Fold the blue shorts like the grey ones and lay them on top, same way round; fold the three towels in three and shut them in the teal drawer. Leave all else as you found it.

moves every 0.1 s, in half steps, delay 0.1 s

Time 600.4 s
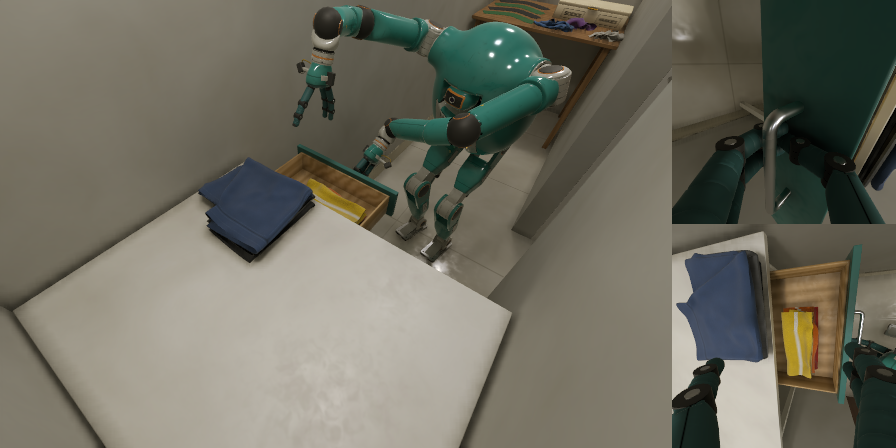C550 R484617454484596478559527576126t500425646i512573646m488574646e519580533 L519692469441567455458427445000t500502643i512497646m488495646e592619439

L483498476497500501500t500502501i500502499m500503499
L483496476t500503501i500501500m500502499
L483498476t500503501i500501500
L481498475499500502500t500499499i500504498m500505498e501492496
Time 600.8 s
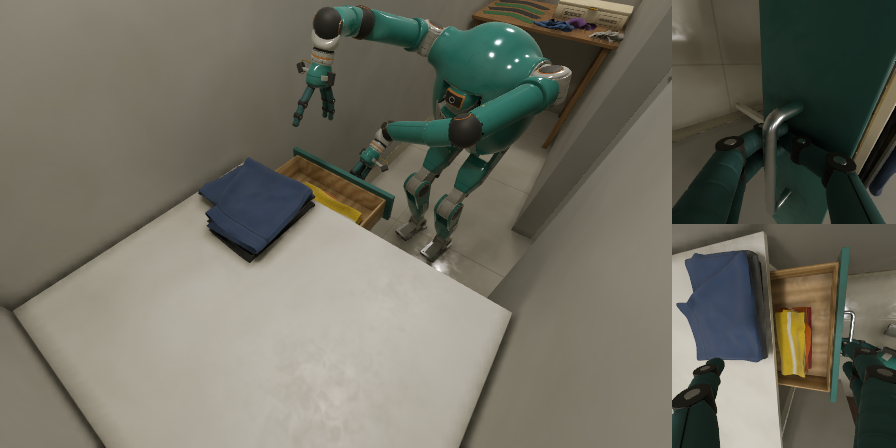C550 R484617454484596478559527576126t500425646i512573646m488574646e519580533 L515692464441566454459426447000t500503643i512495646m488494646e592618439

L483498476t500493497i500509496m500510496
L482498473499500502500t500490495i500511495m500512495
L482498473
L480496472498498503500
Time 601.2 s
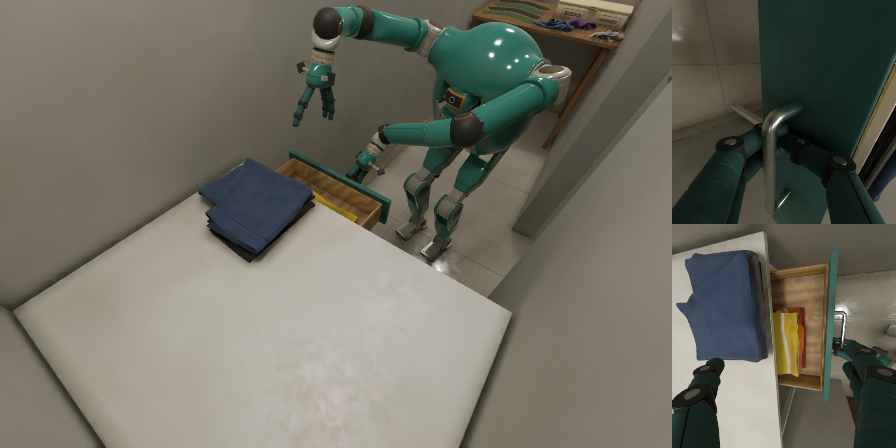C550 R484617454484596478559527576126t500425646i512573646m488574646e519580533 L511692459440565454459425447000t500502643i512497646m488495646e592618438

L482496473
L482496473497500501500
L482496473497500501500
L481496475498500503500
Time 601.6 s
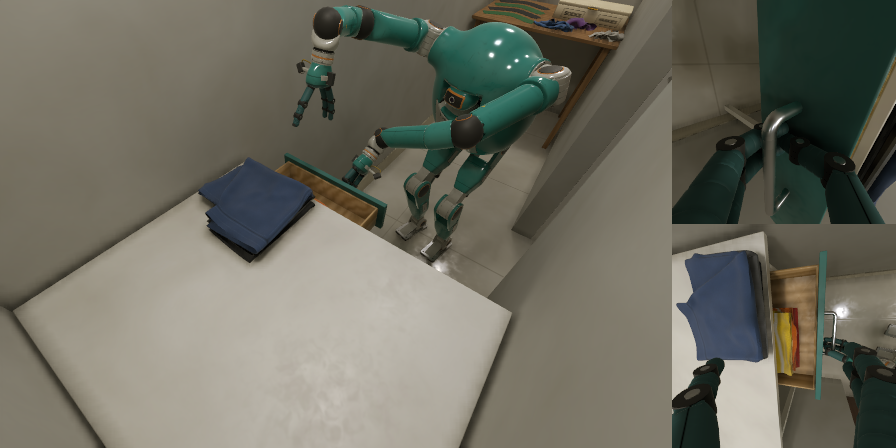C550 R484617454484596478559527576126t500425646i512573646m488574646e519580533 L507692454440564452460424449000t500501643i512497646m488495646e592619438

L481496475498500503500
L482496473t500499499i500504498m500505498
L482496473499500502500t500504502i500501500m500502500
L482496473498500503500t500504501i500501500e498496503
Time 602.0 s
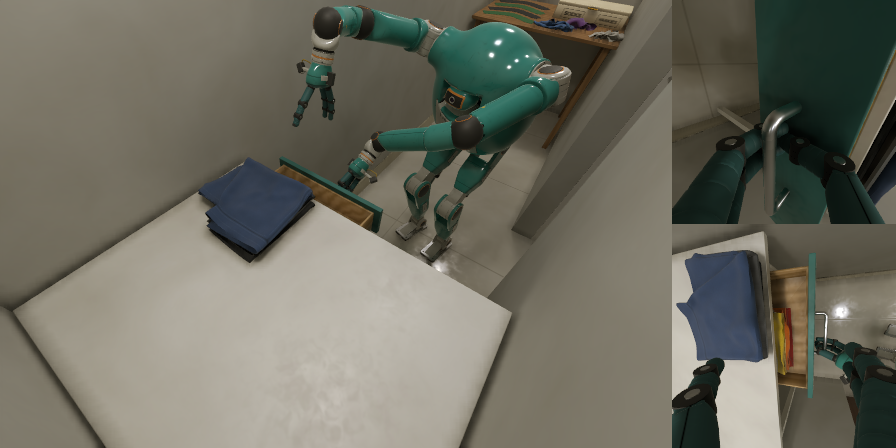C550 R484617454484596478559527576126t500425646i512573646m488574646e519580533 L503692449439562451462422450000t500502643i512496646m488495646e593619438

L484496474t500500499i500503499m500505498
L483496476497500501500t500494497i500508496m500510495
L483498476497500501500t500490496i500511495m500513494
L484496474499500502500t500491496
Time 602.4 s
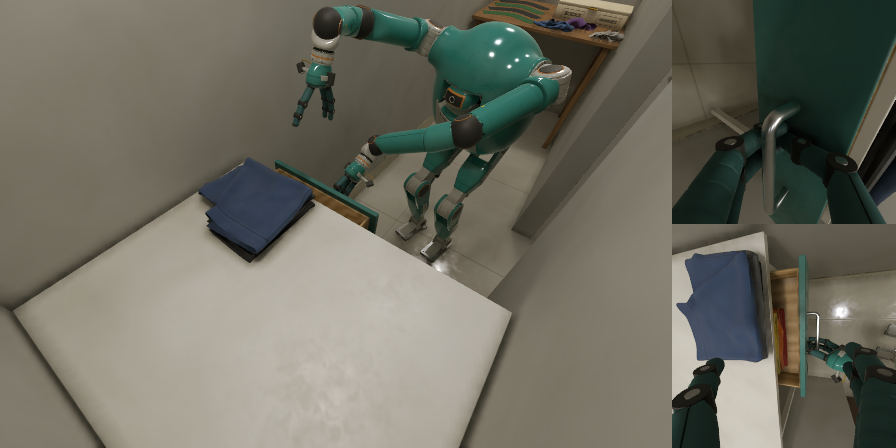C550 R484617454484596478559527576126t500425646i512573646m488574646e519580533 L499691444438560450462421452000t500502642i512496646m488495646e592619439

L484496477499500502500
L484496477498500503500
L486496478
L486496478497500501500
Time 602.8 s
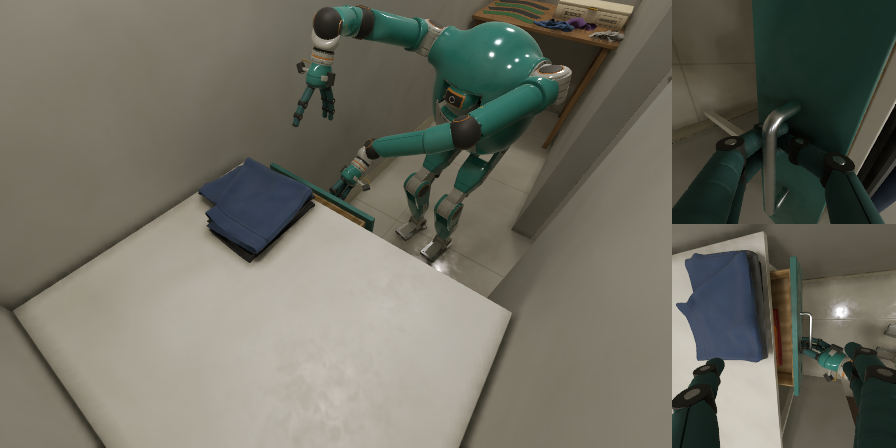C550 R484617454484596478559527576126t500425646i512573646m488574646e519580533 L496691439437558449464420453000t500501642i512496646m488495646e592621440

L486496478
L487496479499500502500
L487496479498500503500t500496498i500508496m500508496
L488496482t500502501i500503499m500503499
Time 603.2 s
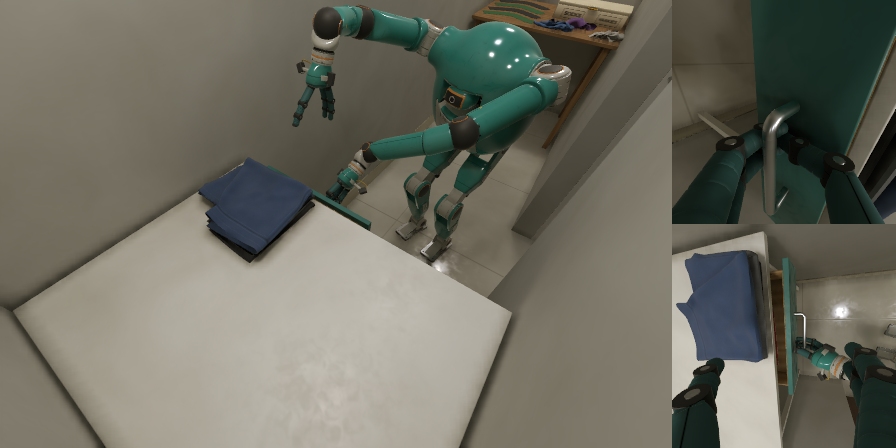C550 R484617454484596478559527576126t500425646i512573646m488574646e519580533 L493691435436557449464419454000t500501642i512496646m488495646e592622441

L493496485t500504502i500501500m500502500
Lt500504501
Lt500500499i500504498m500506498
L499498497t500494497i500509496m500511495
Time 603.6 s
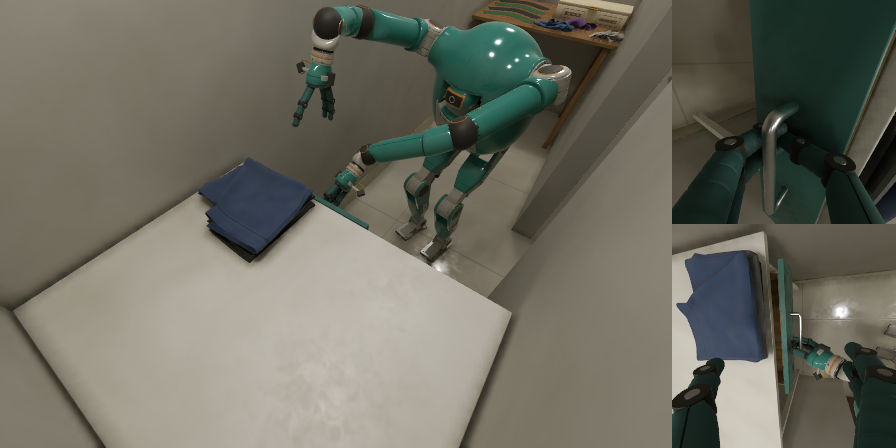C550 R484617454484596478559527576126t500425646i512573646m488574646e519580533 L492691433436556448465418454000t500503642i512495646m488494647e591622441

Lt500491496i500512495m500513494
Lt500491496i500511495
hold
L499496494
L496498492i500511495
L494498491
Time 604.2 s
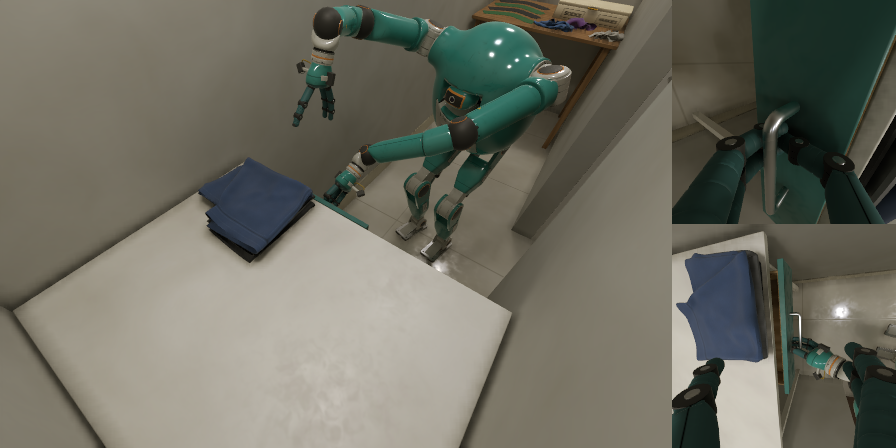C550 R484617454484596478559527576126t500425646i512573646m488574646e519580533 L491691433436557448465418454000t500500642i512496646m488495646e591623442

L494498491
L494498491t500496498i500508496m500509496
L495498489t500503501i500502499m500503499
L495498489t500504502i500501500m500502500
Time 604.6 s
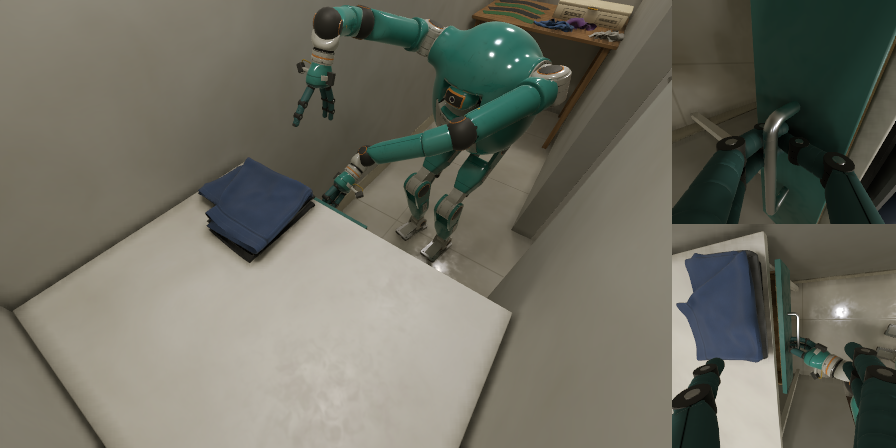C550 R484617454484596478559527576126t500425646i512573646m488574646e519580533 L490691431436556448465418454000t500501642i512496646m488495646e591623443

L495498489t500504501m500502499
L494500491t500502501m500503499
L494500491t500496498i500507497m500508496
L496498492t500490496i500511495m500512495
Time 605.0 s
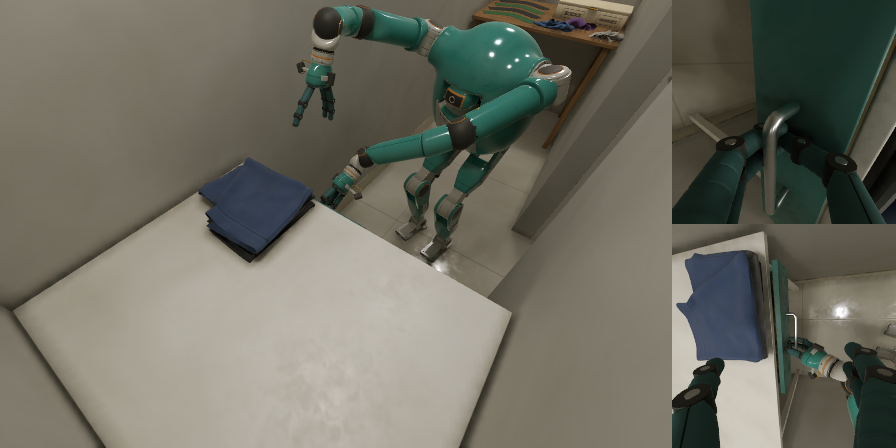C550 R484617454484596478559527576126t500425646i512573646m488574646e519580533 L489691429436556448465418454000t500503643i512496647m488494647e591624444

L496498492m500512494
L495498489
L495498489i500511495
L495498489m500512495
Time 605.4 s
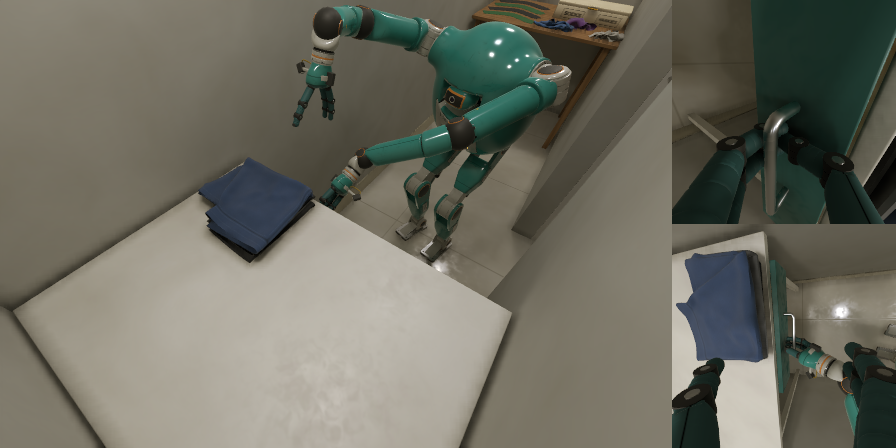C550 R484617454484596478559527576126t500425646i512573646m488574646e519580533 L488691428436557448465418454000t500500642i512496646m488495646e591624444

L495498489
L495498489
L495498489t500496498i500508496m500509496
L495498489t500502501i500503499m500503499
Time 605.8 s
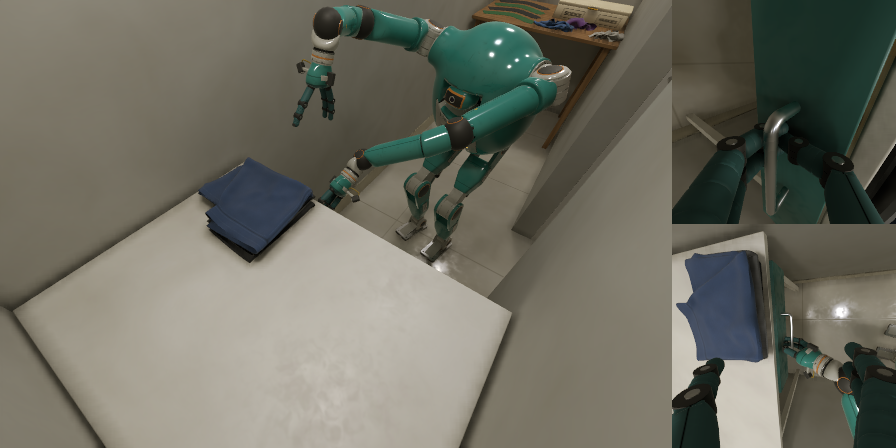C550 R484617454484596478559527576126t500425646i512573646m488574646e519580533 L486692426436557448465418454000t500500642i512496646m488495646e590625446

L494498491t500504501i500502499m500502499
L495498489i500502499
L495498489m500504499
L495498489t500496498i500507497m500508496
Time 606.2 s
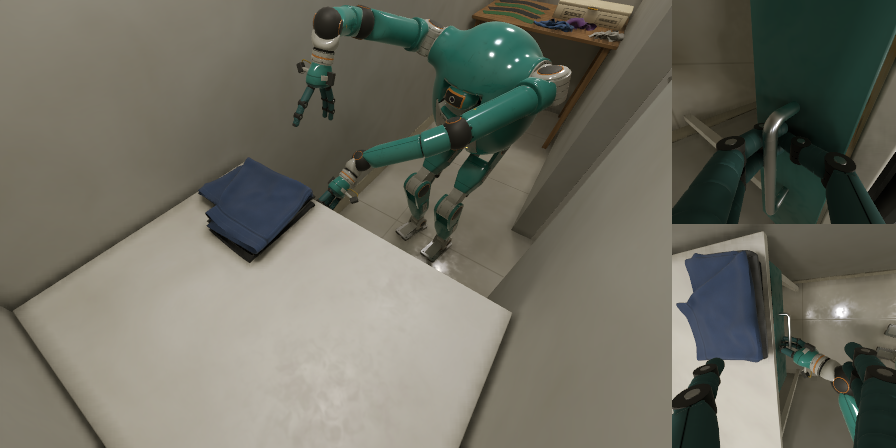C550 R484617454484596478559527576126t500425646i512573646m488574646e519580533 L485691425436557448465418454000t500503643i512496646m488494647e590626447

L500500500t500490496i500512495m500513494
Lt500491496i500511495
Li500511495
L501498498t500492496
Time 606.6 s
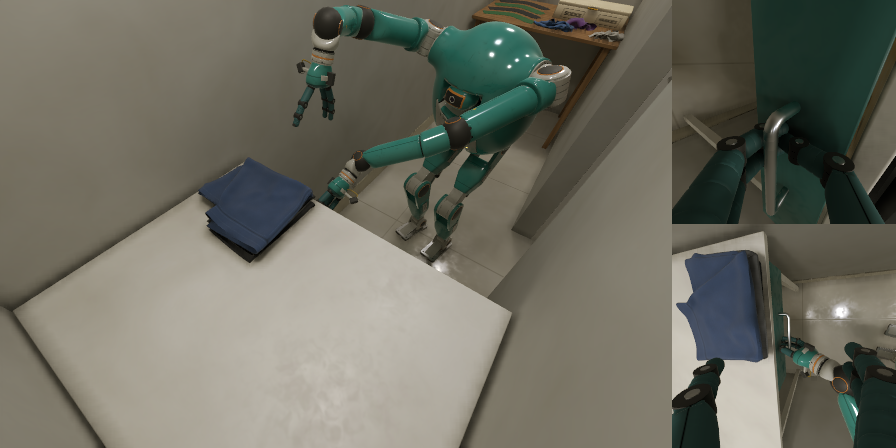C550 R484617454484596478559527576126t500425646i512573646m488574646e519580533 L485692425436556448465418454000t500500642i512497646m488496646e590626447

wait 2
L503500499t500493496
L504500501t500500499i500503497m500504497
L505502503t500514502i500490500m500491500
L504504505t500521503i500484501m500484501
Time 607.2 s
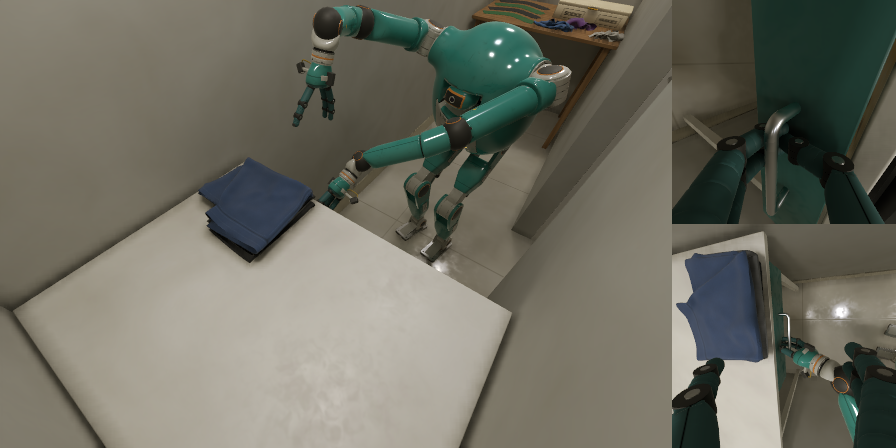C550 R484617454484596478559527576126t500425646i512573646m488574646e519580533 L486692425436556448465418454000t500501642i512496646m488495646e590626446

L504506508t500522503i500482501m500481501
L504506505t500518503i500486501m500487501
L502504501t500515502
L503502499t500513503i500497500m500498500
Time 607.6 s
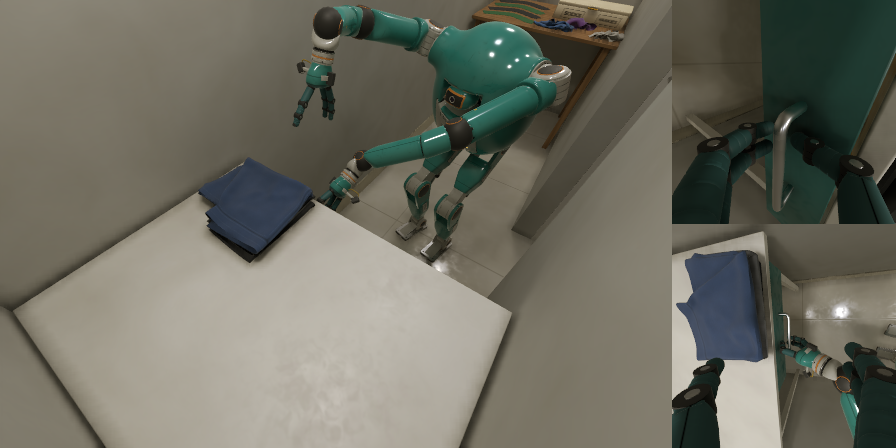C550 R484617454484596478559527576126t500425646i512573646m488574646e519580533 L487693427436557448465418454023t500518643i512478647m488478647e590626446

Lt500513503
Lt500512503
Lt500512503
Lt500512503
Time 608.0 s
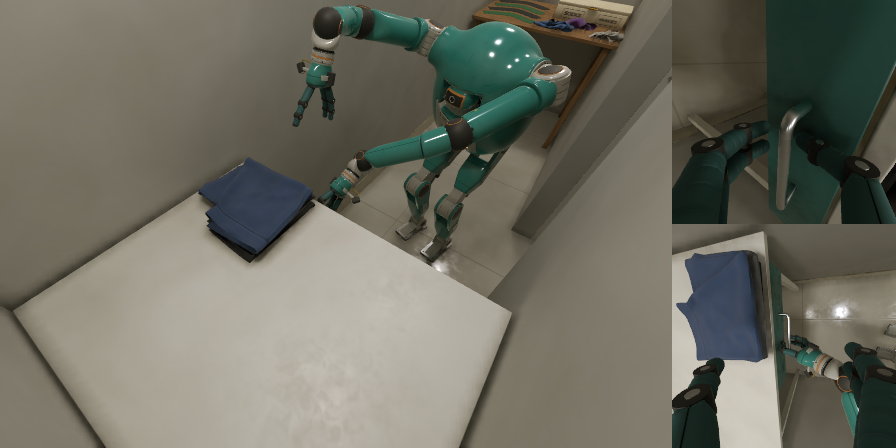C550 R484617454484596478559527576126t500425646i512573646m488574646e519580533 L487693427436557449465419454028t500522644i512477647m488477647e591626445

Lt500513503
hold
Lt500513503
Lt500513503
L497496493t500514503
L501492496
L506486499t500514503
L511484502
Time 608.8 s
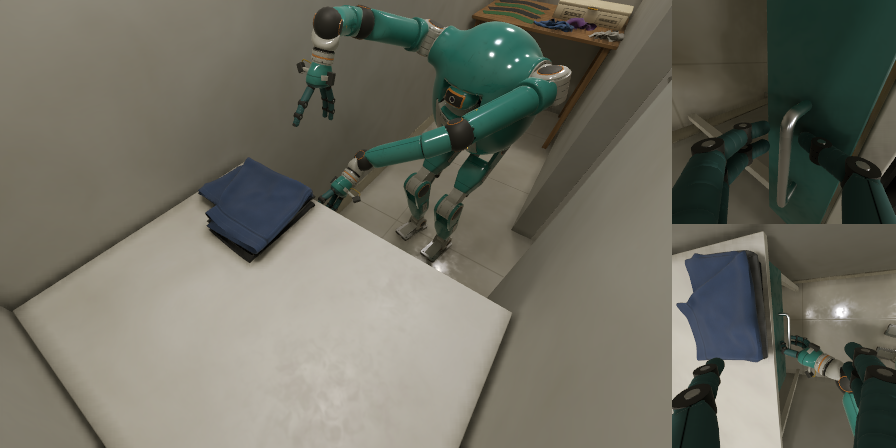C550 R484617454484596478559527576126t500425646i512573646m488574646e519580533 L488692428436557448465418454033t500527646i512477647m488477647e591625444

L511484505
L512484508t500506502
L514484512t500502501
L516484516t500494499
